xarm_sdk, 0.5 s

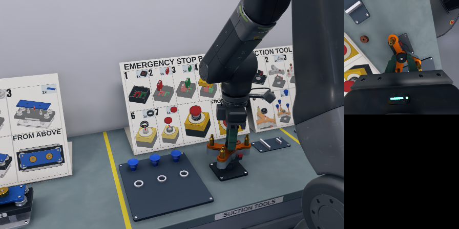R 422 -184 98, 0 0 -100, -72 69 0, 29. Base. Camera 8 401 548, 67 -59 -46, -67 -75 -1
arm.set_servo_cartesian([422.3, -184.4, 98.3, 179.9, 0.1, -133.7])
arm.set_gripper_position(222)
base.move(0.0, 0.0, 0.0)

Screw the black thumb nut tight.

arm.set_servo_cartesian([423.2, -184.3, 97.7, 179.9, 0.0, -183.3])
arm.set_gripper_position(0)
base.move(-0.1, 0.0, 0.0)
